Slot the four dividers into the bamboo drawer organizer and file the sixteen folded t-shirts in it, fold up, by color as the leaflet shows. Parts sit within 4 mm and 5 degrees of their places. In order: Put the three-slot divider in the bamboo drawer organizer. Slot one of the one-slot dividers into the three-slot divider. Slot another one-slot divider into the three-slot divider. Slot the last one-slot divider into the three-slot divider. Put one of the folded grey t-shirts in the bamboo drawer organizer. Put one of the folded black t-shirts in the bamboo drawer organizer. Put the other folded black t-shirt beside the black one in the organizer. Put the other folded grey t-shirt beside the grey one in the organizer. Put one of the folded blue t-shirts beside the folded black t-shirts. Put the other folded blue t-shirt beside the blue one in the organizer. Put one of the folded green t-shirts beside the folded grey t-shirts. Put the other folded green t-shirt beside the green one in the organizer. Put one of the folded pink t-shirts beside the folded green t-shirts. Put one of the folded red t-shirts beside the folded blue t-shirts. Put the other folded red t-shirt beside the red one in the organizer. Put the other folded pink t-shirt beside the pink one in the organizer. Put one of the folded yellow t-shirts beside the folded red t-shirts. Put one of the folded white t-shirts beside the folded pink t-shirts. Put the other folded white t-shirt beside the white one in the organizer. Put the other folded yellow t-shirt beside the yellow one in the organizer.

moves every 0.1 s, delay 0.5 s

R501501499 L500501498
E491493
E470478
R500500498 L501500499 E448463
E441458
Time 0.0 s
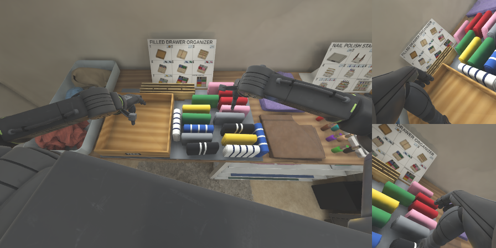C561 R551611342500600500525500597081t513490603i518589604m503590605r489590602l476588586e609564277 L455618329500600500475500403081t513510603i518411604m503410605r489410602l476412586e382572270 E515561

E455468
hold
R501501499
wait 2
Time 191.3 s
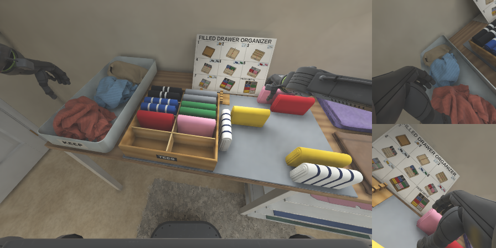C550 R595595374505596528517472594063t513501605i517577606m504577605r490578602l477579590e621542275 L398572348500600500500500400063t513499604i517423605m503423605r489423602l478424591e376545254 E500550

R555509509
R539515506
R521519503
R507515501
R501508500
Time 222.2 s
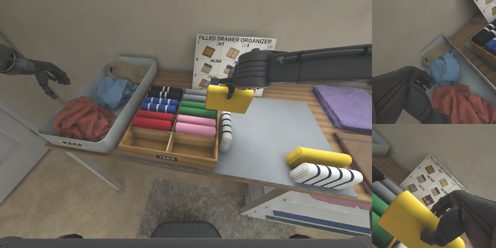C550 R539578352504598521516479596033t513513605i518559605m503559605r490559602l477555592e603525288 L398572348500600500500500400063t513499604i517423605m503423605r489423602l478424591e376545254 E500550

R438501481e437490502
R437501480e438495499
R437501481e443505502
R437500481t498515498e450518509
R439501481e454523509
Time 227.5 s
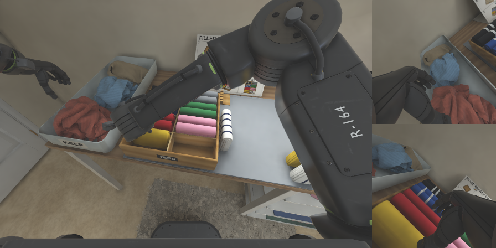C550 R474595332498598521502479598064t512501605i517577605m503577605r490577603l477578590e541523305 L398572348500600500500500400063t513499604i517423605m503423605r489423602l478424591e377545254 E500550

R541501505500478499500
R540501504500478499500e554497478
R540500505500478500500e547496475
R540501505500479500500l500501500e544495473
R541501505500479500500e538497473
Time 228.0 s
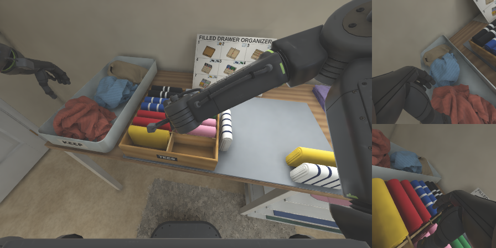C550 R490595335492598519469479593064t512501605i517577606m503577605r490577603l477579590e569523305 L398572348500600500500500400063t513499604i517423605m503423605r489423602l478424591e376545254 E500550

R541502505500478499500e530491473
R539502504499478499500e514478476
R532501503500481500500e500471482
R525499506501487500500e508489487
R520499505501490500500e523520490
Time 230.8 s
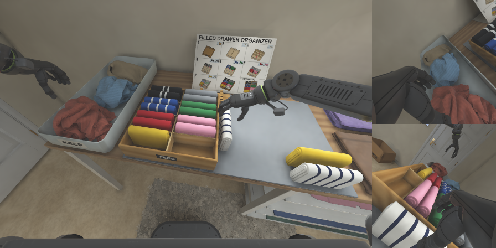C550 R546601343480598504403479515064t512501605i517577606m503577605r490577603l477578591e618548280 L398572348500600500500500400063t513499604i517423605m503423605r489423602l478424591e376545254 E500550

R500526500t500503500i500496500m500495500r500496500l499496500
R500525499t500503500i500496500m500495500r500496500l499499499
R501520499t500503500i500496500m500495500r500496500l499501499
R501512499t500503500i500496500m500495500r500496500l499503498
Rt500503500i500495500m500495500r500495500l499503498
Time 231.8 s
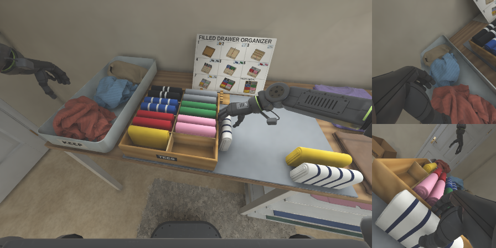C550 R545612343479598504403479515049t512507605i517570605m503566606r490569603l478568593e617554282 L398571348500600500500500400063t513499604i517423605m503423605r489423602l478424591e376545254 E500550

Rt500500499r500494500
Ri500495500r500496500
Rt500499500r500499499
hold
Rt500506500i500498499r500502499
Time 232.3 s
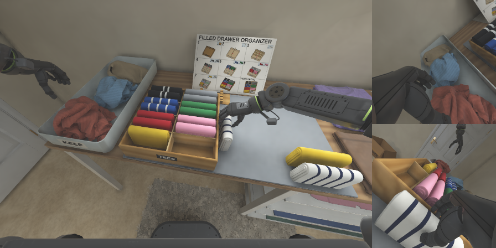C550 R545612343479598504404479515040t512511605i518569606m503559606r490559603l477573592e617554282 L398572348500600500500500400063t513499604i517423605m503423605r489423602l478424591e376545254 E500550

Rt501512499i500495499m500498500
Rt501515498i500492499m500497500r500499500l500502500
hold
Rt500511498i500490499m500493498r500497499
Rt499511498m500491498r500496499
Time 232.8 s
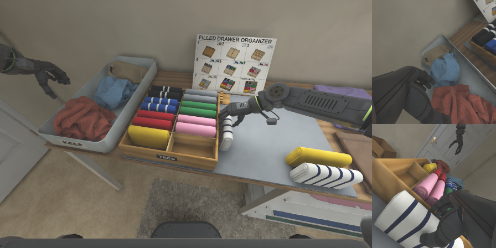C550 R545612343479598504404479515042t512510605i518568606m503561605r490558602l477573592e617554282 L398572348500600500500500400063t513499604i517423605m503423605r489423602l478424591e376545254 E500550

Rt499512498r500496499l500499500
hold
Ri500496500
hold
R501500499
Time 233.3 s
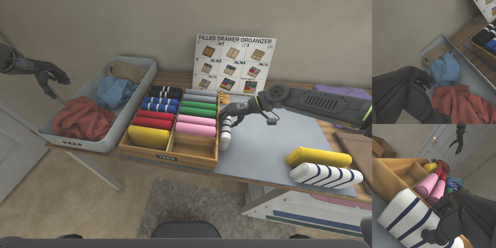C550 R545612343479598504403479515033t514516604i518563605m503561605r490560602l477575592e617554282 L398572348500600500500500400063t513499604i517423605m503423605r489423602l478424591e376545254 E500550

R501494499
R501484499e501489498
R500468499t498513498m501492498l500499500e501482498
R500454499e502479496
R500444499e501476496
R499441499500501500500
R494444501500503500500
R488452502500506500500
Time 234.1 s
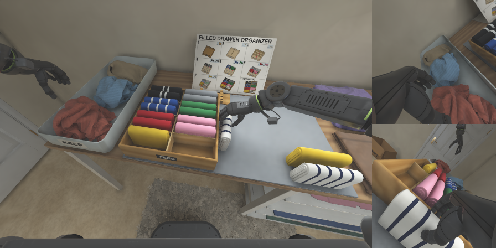C550 R545610342480598503403479515033t514515605i518562605m503560605r489559602l477574592e617553281 L398572348500600500500500400063t513499604i517423605m503423605r489423602l478424591e376545254 E500550

R484468503500511500500
R482482504500516500500t497514497i500498500l500499500e495480501
R480493504500520500500
R477498505500522500500
R474499505501522501500
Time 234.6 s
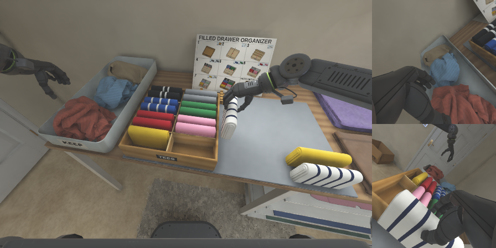C550 R545587343480598504404479517033t513515605i518561605m503560606r489559602l477573592e618543279 L398572348500600500500500400063t513499604i517423605m503423605r489423602l478424591e376545254 E500550

R474500506501522501500
R474500505501522500500
R474500505501522500500e471462510
R474500505501522500500e469468512
R473500506501521500500e471479515
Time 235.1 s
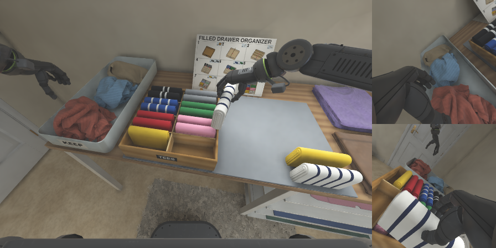C550 R536579345482598508410480540033t512515605i518561605m503560606r489559602l477572592e616535280 L398572348500600500500500400063t513499604i517423605m503423605r489423602l478424591e376545254 E500550

R473500506501522500500
R473500506501522500500
R473501506501522501500
R473501506501522501500
R473500506501522501500
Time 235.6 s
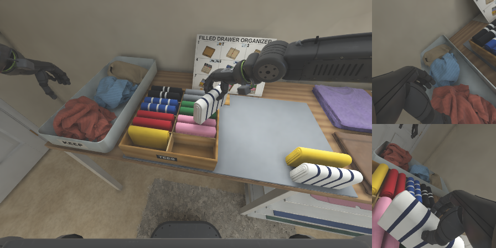C550 R525578349486598514429480567033t512515605i518561605m503560606r489559602l477572592e606520284 L398572348500600500500500400063t513499604i517423605m503423605r489423602l478424591e376545254 E500550

R474500506501522500500e459491516
R478500505501521500500e459491513
R483502503501518500500e464493510
R488508502501512500500
R492513501
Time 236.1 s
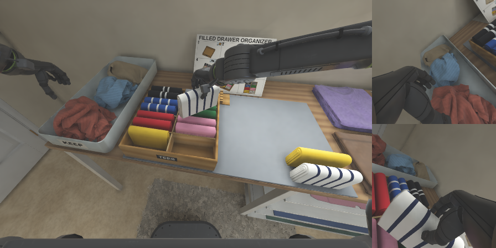C550 R513578352491598518455480587033t512515605i518561605m503560606r489559602l477572592e592517292 L398572348500600500500500400063t513499604i517423605m503423605r489423602l478424591e376545254 E500550

R495512501
Rt499514497m501492497l500499500
hold
hold
hold
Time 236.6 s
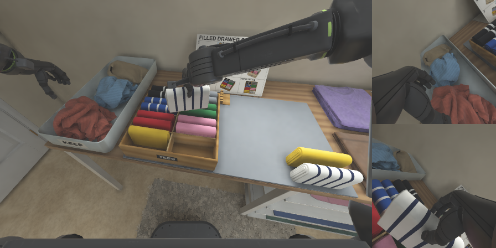C550 R504579354497598520482479596033t512515605i518561605m503560606r489559602l477572592e577515298 L398572348500600500500500400063t513499604i517423605m503423605r489423602l478424591e376545254 E500550

hold
R502500499
hold
R502500498
hold
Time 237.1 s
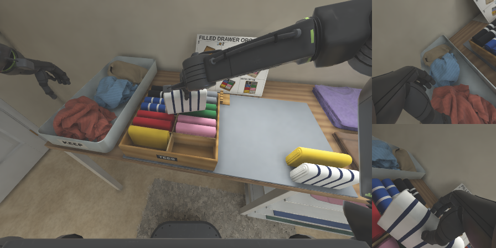C550 R502582355497598521483479596033t512515605i518561605m504560605r489559602l477571592e574516300 L398572348500600500500500400063t513499604i517423605m503423605r489423602l478424591e376545254 E500550

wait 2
B498503496
B491511485
B482522470
B473532455
B467541444
Rt500514497i499498499m500492497r501498500l500499500 B464546438
B464547436
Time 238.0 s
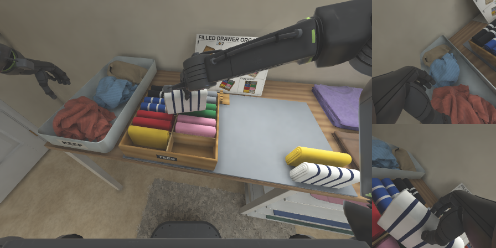C550 R502582355497598521483479596033t512515605i518561605m504560605r489559602l477571592e574516300 L398572347500600500500500400063t513499604i517423605m503423605r489423602l478424591e376545253 E500550

B466544440
R502502502 B470538448
B477529460
B486518475
hold
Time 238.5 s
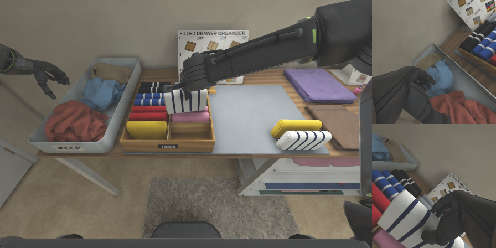C550 R502581355497598521483479596033t512515605i517561605m504560605r490560602l477570592e575516304 L398571347500600501500501400063t513499604i517423605m503423605r489423602l478424591e377546253 E500550

hold
hold
hold
hold
hold
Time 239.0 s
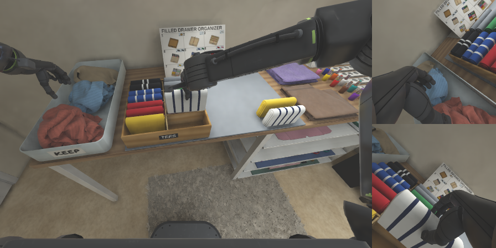C550 R503582356497598521483479596033t513515605i517561605m503560605r490559602l477570592e576516302 L398572348500600500500500400063t513499604i517423605m503423605r489423602l478424591e378545255 E500550

hold
hold
hold
hold
hold
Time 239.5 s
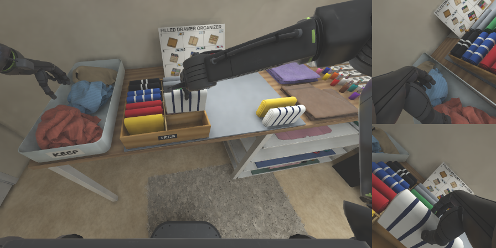C550 R502582355497598521483479596033t513515605i517561605m503560605r490559602l477570592e575516300 L398572347500600500500500400063t513499604i517423605m503423605r489423602l478424591e376545254 E500550

hold
Rt498513497i501498500
hold
hold
hold
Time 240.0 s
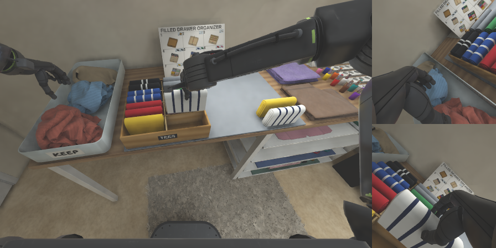C550 R503582355497598521483479596033t513515605i517561605m503560605r490559602l477570592e575516300 L398572348500600500500500400063t513499604i517423605m503423605r489423602l478424591e376545254 E500550

R501506496501498501500
R502514494502497502500
R503525492502496502500
R502534493502496502500
R501541495e499523511
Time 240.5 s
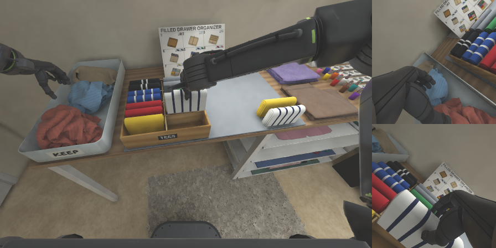C550 R503582355497598521483479596033t513515604i518561605m503560605r490559602l477570592e575516300 L398572348500600500500500400063t513499604i517423605m503423605r489423602l478424591e376545254 E500550

R501544499e495525512
R500543501e494524511
R500540502e494525510
R501531501e496519507
R501522500e497513505
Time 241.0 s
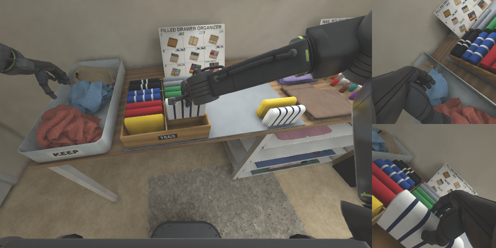C550 R503591353494597523479476595033t513515604i518561605m503560605r490559602l477570592e577521302 L398572348500600500500500400063t513499604i517423605m503423605r489423602l478424591e376545254 E500550

R501511499
R501505498
hold
hold
hold
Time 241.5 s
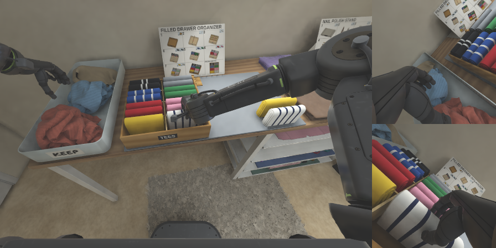C550 R503608354494597523479476595033t513515604i518561605m503560605r490559602l477570592e575532307 L398572347500600500500500400063t513499604i517423605m503423605r489423602l478424591e376545254 E500550

Rt499507499i500499500m500496499r500499500
R501499499t500499500i500499500m500499500r500499500
R501497498i500501500m500501500r500501500l500501500
R501493497t500499500i500502500m500502500r500502500l500502500
R501487498t500499500i500503500m500503500r500503500
R502481499t500497500i500504500m500503500r500504500l500503500
R508471500t500492500i500509500m500510500r500511500l500507499e510475489
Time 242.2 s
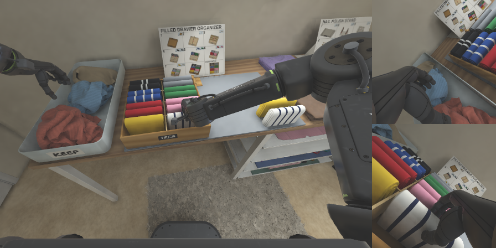C550 R503610354494597523479476595033t513515604i518561605m503560605r490560602l477570592e574535308 L398572348500600500500500400063t513499604i517423605m503423605r489423602l478424591e376545254 E500550

R517463500t500488500i500513500m500514500r500513500l500509497
R534470501t500491500r500512499l500506498
R550483503
R561496504499501500500l500500501e553505476
R564500504l500498501e556515473
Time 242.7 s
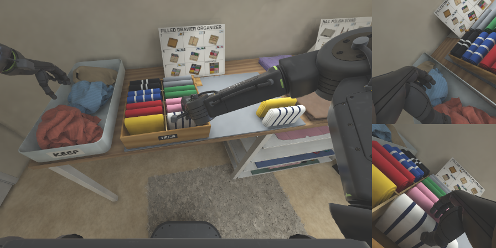C550 R503606353494597523479476595039t513512604i518564605m503563605r490562603l477572592e575532307 L398572348500600500500500400063t513499604i517423605m503423605r489423602l478424591e376545254 E500550

R565502504499501499500l500498501e554519470
R564502504e551521467
R564501504500501499500e545520465
R564501504e541520463
R565501504499502500500e536519462
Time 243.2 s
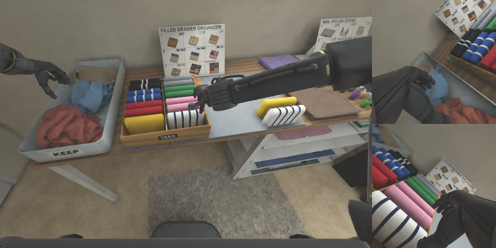C550 R518595355493597523479476595063t513501605i518577605m503577605r490577602l477581589e590526298 L398572348500600500500500400063t513499604i517423605m503423605r489423602l478424591e376545254 E500550

R565501504
R564501504e526516464
R564501504500501499500e521514467
R564501504500501499500
R564501504499502499500
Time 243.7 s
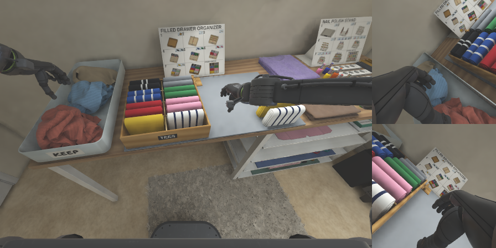C550 R546595357494597523480477595063t513501604i518577605m503577605r490577602l477579590e613536283 L398572348500600500500500400063t513499604i517423605m503423605r489423602l478424591e376545254 E500550

R563501504
R563501504
R563501504500501499500
R563501504500501499500
R559506504
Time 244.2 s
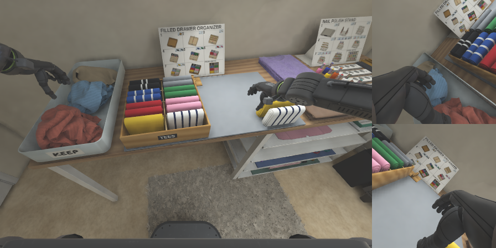C550 R575595359495597522481478596063t513501604i518577605m503577605r490577602l477579590e625543267 L398572348500600500500500400063t513499604i517423605m503423605r489423602l478424591e376545254 E500550

R552510503500501499500
R535516502
R519518501
R506515500
R501508499
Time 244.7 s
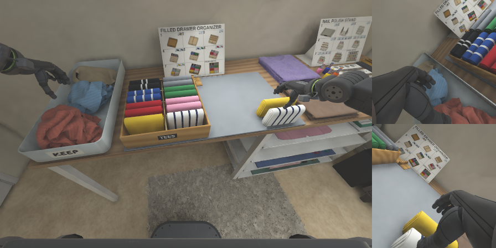C550 R603595362496598521483479596063t513501604i518577605m503577605r490577602l477579590e628546259 L398572348500600500500500400063t513499604i517423605m503423605r489423602l478424591e376545254 E500550

hold
hold
hold
hold
hold
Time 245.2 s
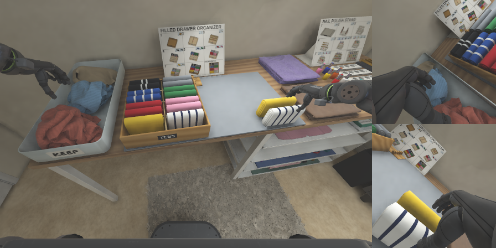C550 R618601363496598521484479596063t513501604i518577605m503577605r490577602l477579590e628549259 L397572348500600500500500400063t513499604i517423605m503423605r489423602l478424591e376545254 E500550

R499500499
hold
R499500499
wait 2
R499506500t500505500i500494500m500495500r500494500l500495501
R499511500
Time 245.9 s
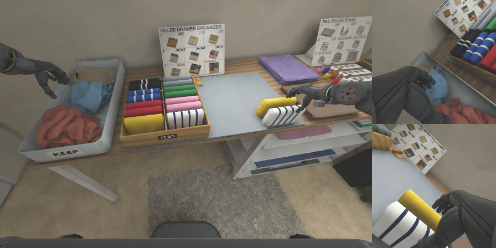C550 R618602363497598521484479596063t513501604i518577605m503577605r490577602l477579590e628549259 L397572348500600500500500400063t513499604i517423605m503423605r489423602l478424591e376545254 E500550

R500519499t500505500i500494500m500495500r499494500l500496501
R500524499t500505500i500494500m500495500r499495500l500494500
R500523499t500504500i500495500m500495500r500495500l500494500
R500519499t500504500i500495500m500495500r500495500l500495500
R500511499t500504500i500495500m500495500r500495500l500495500
Rt500504500i500495500m500495500r500495500l500494500
Rt500504500i500495500m500495500r500496500
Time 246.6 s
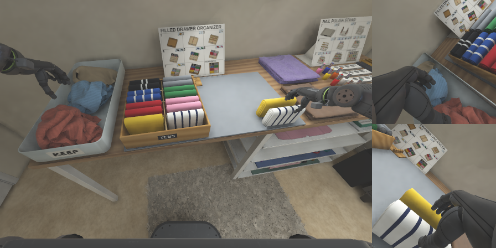C550 R617605363497598521484479596053t513506605i518571605m503572605r490571602l477574591e628550260 L398572348500600500500500400063t513499604i517423605m503423605r489423602l478424591e376545254 E500550

Rt500504500i500495500m500495500r500495500l500495500
Rt500505500i500501500m500495500r500496500l500495500
Rt500500499m500497500r500496500l500495500
Rt500505499i500497499m500499499r500500501
Rt501511498i500494499m500498499r500499500
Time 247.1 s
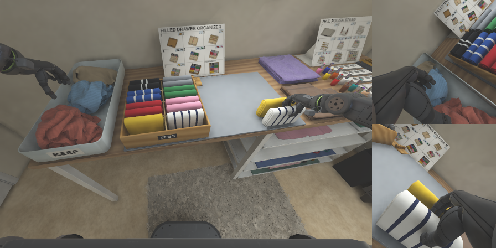C550 R617612363497598521484479596040t513512605i518563605m503564605r489564602l477565592e628551261 L398572348500600500500500400063t513499604i517423605m503423605r489423602l478424591e376545254 E500550

Rt501515498i499492499m500497499r500498500
Rm500496499
Ri500492499m500495499r500497499l500499500
Rt501513498
hold
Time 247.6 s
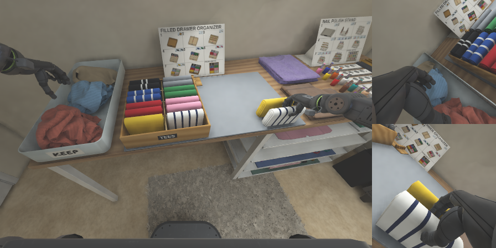C550 R617612363497598521484479596034t513514604i518561605m503561605r489560602l477557592e628551261 L398572348500600500500500400063t513499604i517423605m503423605r489423602l478424591e376545254 E500550

hold
R500493500
R500483500
R500465500
R499451498
R499440498e501484494
R497437498e500483497
R484442497e499484499
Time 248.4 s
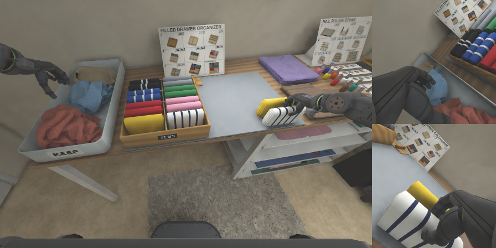C550 R617611363497598521484479596032t513515604i518559605m503560605r489559602l477556592e628551261 L397572348500600500500500400063t513499604i517423605m503423605r489423602l478424591e376545254 E500550

R469453494e499488500
R453471491499500500500
R442486490
R436497489
R434499489
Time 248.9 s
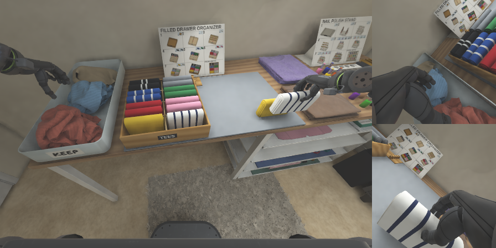C550 R617588363497598521484479596032t513515604i518559605m503560605r489559602l477556592e629547258 L397571348500600500500500400063t513499604i517423605m503423605r489423602l478424591e376545254 E500550

R434500488
R434500488e490484520
R434501488t499514498
R434500488
R434500488
